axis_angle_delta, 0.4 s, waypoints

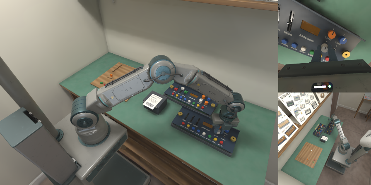R 454 -513 71, 0 1 -100, 53 -85 -1, 19. Base. Camera -138 -483 820, 56 46 -69, 59 -81 -6

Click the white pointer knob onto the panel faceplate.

position: 0.1 0.0 -1.6; rotation: -0.77 -0.59 -0.24 0.1; gripper: 0.0
base: 0.0 0.0 0.0
